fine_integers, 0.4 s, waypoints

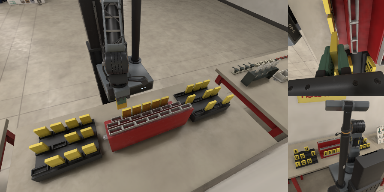R 355 -75 186, 1 1 -100, 100 -4 1, 11. Base. Camera 730 -173 658, -57 32 -76, 42 91 6
35508,-7508,18592,-22606,-21786,-216,1111,0,0,0

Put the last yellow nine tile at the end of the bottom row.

34523,-10603,12942,-22625,-21827,-91,13,0,-1,0
